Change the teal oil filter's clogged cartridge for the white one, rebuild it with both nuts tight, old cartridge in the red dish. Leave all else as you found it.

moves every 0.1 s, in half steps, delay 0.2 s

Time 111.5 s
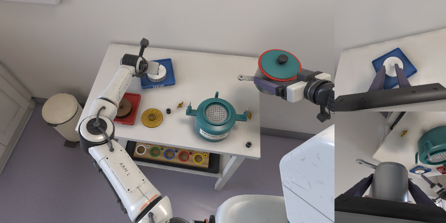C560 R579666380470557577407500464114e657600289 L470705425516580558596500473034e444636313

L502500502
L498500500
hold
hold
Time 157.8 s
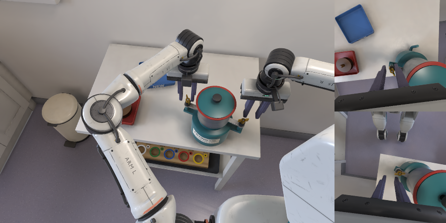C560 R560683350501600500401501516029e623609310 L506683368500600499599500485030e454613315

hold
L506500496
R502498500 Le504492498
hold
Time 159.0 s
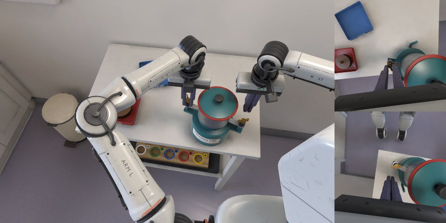C560 R558683355501600500401501516000e619611311 L506683364499600501599501485014e452612312

L514500494498586498500
L514502494498604498500
R502500498500508500500 L516504494496608498500
R502500498500544502500 L518506492496608496500e500512506
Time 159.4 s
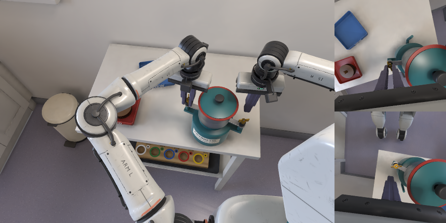C560 R558683355501600500401501516000e619611311 L506682364498600501589502455014e452613313

R502500500502580502500 L520506490494608496500e500510504
R504500500500598500500e492478490 L522508488494610496500e502514506
R504498500500602500500 L522510486494610496500e500518506
R504498500500602500500 L522512484492610496500e500518506
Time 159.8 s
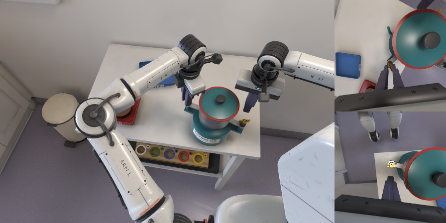C560 R558683355500600500411500546000e619609311 L505682365498600502532503405014e451615313

R502500498500602502500 L524512486492610496500e500516506
R504500500500602502500 L524512488494608496500
R504500500500600500500 L524512488494608496500
R502500500500600500500 L522512486494608496500
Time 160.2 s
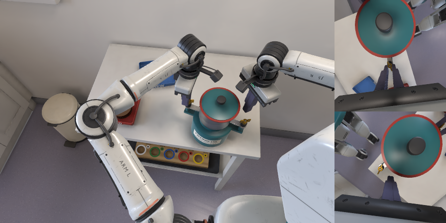C560 R558683355501600500460500592000e617605309 L505681365497600502463501407014e451617314

R500498500502602500500e484478488 L522512488494608496500
R504498500502602500500 L522510490494608496500
R504498500500602502500 L520508492496600496500e502508504
R502500498500602502500 L518508492498562496500
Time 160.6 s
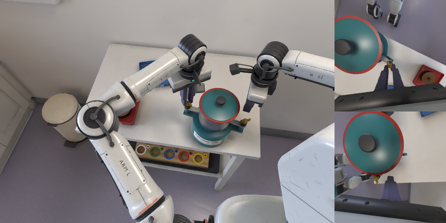C560 R558683355501600500544500590000e614601307 L506682364498600501404498471014e451620315

R502500500500602500500 L516506492498522496500
R502500498500600500500e488490492
R502500500500600500500e496498498
R502500500500602500500e498498498
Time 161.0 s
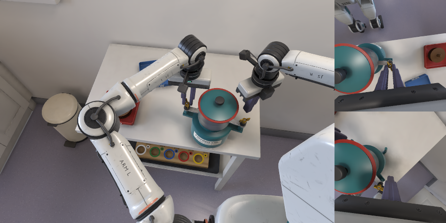C560 R559683355500600500591500542000e611597304 L506682364498600501401498517014e451621315

R502498500500596500500e502500500
R502500498500558500500
R502500500500520500500
R502500498
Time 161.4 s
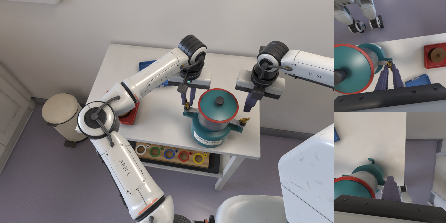C560 R558683355500600500591500459000e610596304 L506682364498600501401498517014e450621315

hold
L502498500500500500500
hold
hold
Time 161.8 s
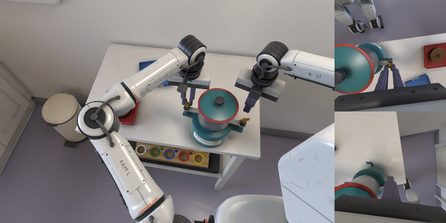C560 R558683355501600500587499451000e610596304 L506683364499600501401498517014e450621315

L506496498
hold
L502498498
hold
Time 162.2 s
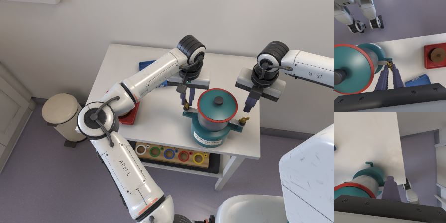C560 R559683355500600500587500451000e610596304 L506683364499600500401499517014e450621315

L502498498
hold
L500500500500500500500
hold
R500500500
hold
L500500498500500500510
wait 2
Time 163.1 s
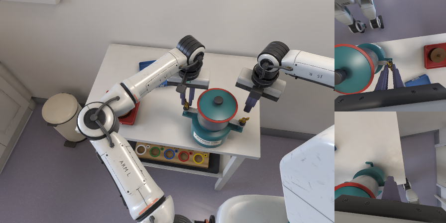C560 R559683355500600500587500451000e610596304 L506683364499600500401499517014e450621315

hold
L500498500
L508490498
L518480494500502498500
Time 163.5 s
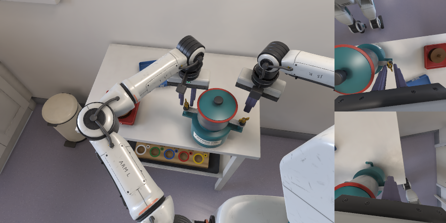C560 R559683355500600500587500451000e610596304 L506683364499600500401499517024e450621314

L516476496
L512474498500498498500
L510478498500466498500
L502492498500424500500
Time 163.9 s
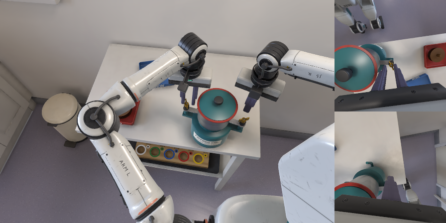C560 R558683355501600500587499451000e610596304 L507679363500600500402500517024e451620315

L498500500500402500500
L500500502500398498500e502486496
L500500500500396498500
L500500500500396500500
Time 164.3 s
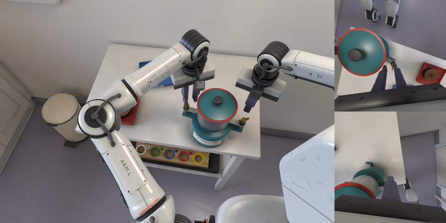C560 R559683355500600500587500451000e610596304 L508677363500600500408500461024e451619315

L500500500500398500500
L500500500500398500500e502486496
L500500500500396500500
L500500500500396500500
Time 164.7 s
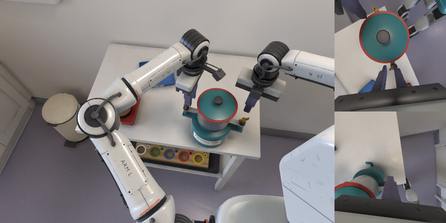C560 R559683355500600500587500451000e610597304 L508677363500600500462500407024e452616314

L500500500500398500500
L500500500500398500500e502484494
L500500500500396500500
L500500500502396500500
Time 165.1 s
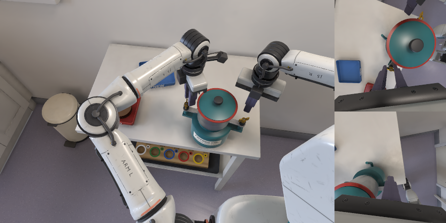C560 R559683355500600500587500451000e610596304 L508677363499600500539500408024e452614313

L500500500502398500500
L500500500500400500500
L500504500500426500500e504488496
L500508500500458500500
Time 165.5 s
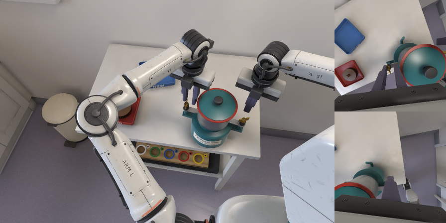C560 R559683355500600500587500451000e610596304 L508677363499600500588501453024e453611312

L500516500500468500500
L500524500500464500500
L500530500500466500500
L500534502498476502476
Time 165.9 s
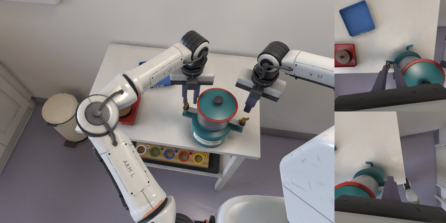C560 R559683355500600500587500451000e610597304 L508678363500600500600500494024e453609312

R500502504500500500500 L500536500498486502500
R500502504
hold
hold
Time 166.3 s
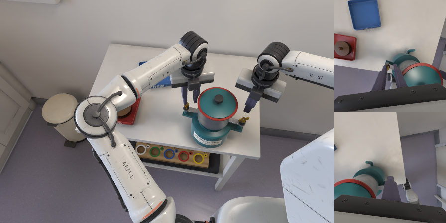C560 R559683355500600500587500451000e610596304 L508678363501600502599499513024e453609312

hold
R506502504
R504502504
R500502506
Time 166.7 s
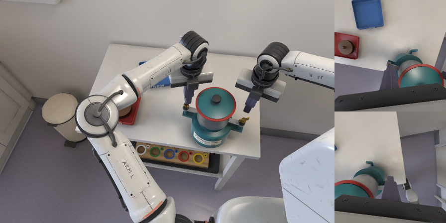C560 R559683355500600501587500451000e610596304 L506678363497600500599503514000e454609312

hold
hold
L516536500498548494500
L516536500498594494500
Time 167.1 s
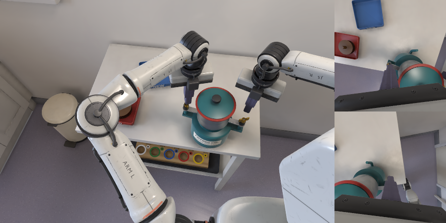C560 R559682355500600501587500451000e610596304 L506678363497600500599503514000e454609312

L514536502498610494500e490524506
L512536504498614494500e492522506
L512536506498614494500
L512536510498612496500
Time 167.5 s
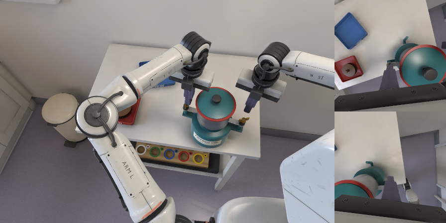C560 R559682354500600501587500451000e610596304 L507679362497600500588502452000e453610312

L510536512498614496500
L512536510496614496500
L512536508496614496500e496522506
L514536508498614496500e498518506
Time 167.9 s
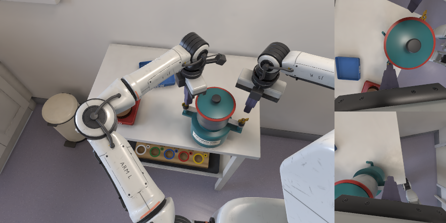C560 R559682354500600501587500451000e610596304 L507678362498600501523501403000e452614313

L512536506498614498500e498524508
L512536504498614498500e500526510
L510536504496614498500e500522508
L508536504498614500500e500520508
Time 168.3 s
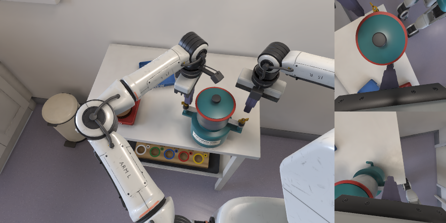C560 R559682355500600501587500451000e610596304 L507678363499600501444500417000e451616314

L506536504498614500500e498522506
L506536504498614500500e498522506
L502536504498612500500
L502534506500604500500
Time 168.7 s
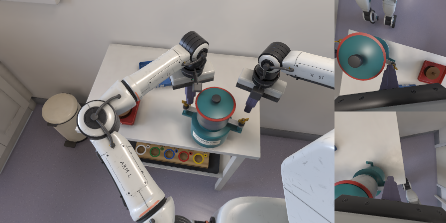C560 R559682355500600501587500451000e610596304 L508679363500600500403500476000e451618314

L502534510502566500500
L502534512502526498500
hold
hold
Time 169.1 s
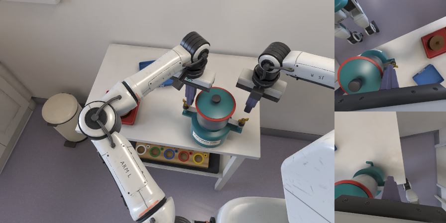C560 R559682355500600501587500451000e610596304 L508679362499600500410499544000e451620315

L500522510
L498510510500500500500
L494490510502488500500
R500498502 L488474510504468500512
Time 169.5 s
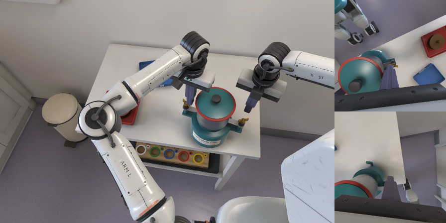C560 R559683355500600500587500451000e610596304 L508679362499600499411500545000e451620315

R500486498 L482470504502438498500e492480488
R498474496 L478484502502410498524
R494464488500496500500 L484496502500396500500
R490458474500486500524 L494500500500392500500
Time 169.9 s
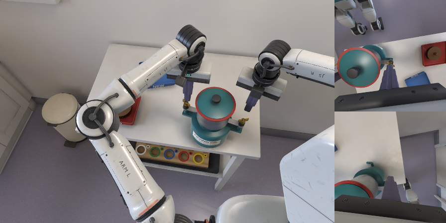C560 R559681355500600500587500451000e610596304 L505674364500600500401500511004e451618314

R485468452500466500500 L500500500500390500500e502486496
R479484438500444500500 L500500500500388500500
R482494456500420500500 L500500500500388500500
R490500482498402500500 L502502500500390500500
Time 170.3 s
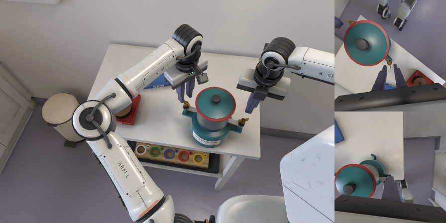C560 R556673347500600501595500469008e612591300 L504674364500600500425500434024e450616312

R496502496498394500500 L502502502500390500500e502488496
R498502500500392500500 L500500500500388500500
R498502500500390500500e508522516 L500500498500388500500
R498502500500388498500 L500500500500388500500
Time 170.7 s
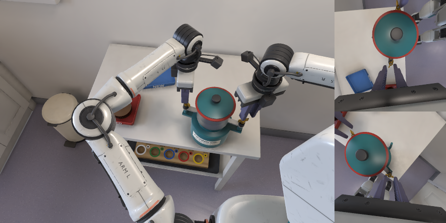C560 R554672343500600501591500541024e616593302 L504674364500600500500500400024e450613312

R496500502500388500500 L500500500502388500500e504482494
R498500502500392500500 L502502500502390500500
R498502502500408500500 L502500500500390500500
R498502500500426500500 L502500500500388500500
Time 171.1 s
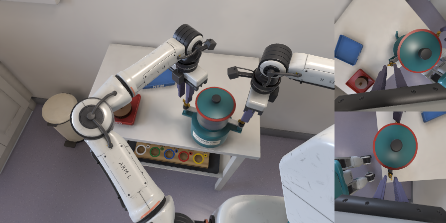C560 R553673343500600500529500596024e618599305 L504674364500600500575500434024e451610311

R500500500500456500500 L502500498500388500500e506480494
R500500500500484500500 L504502498500390500500
R500500500500496498500 L504500498500392500500
L504500498500396500500
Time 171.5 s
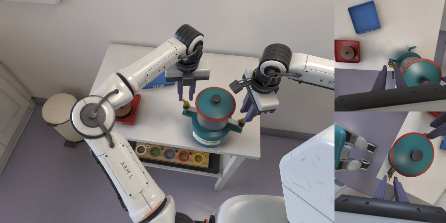C560 R553673343500600501484499599024e619603308 L504674363500600500599500512024e452607310

L504500498500418500500e508484494
L504502498500446500500
L502500500500472500500
hold
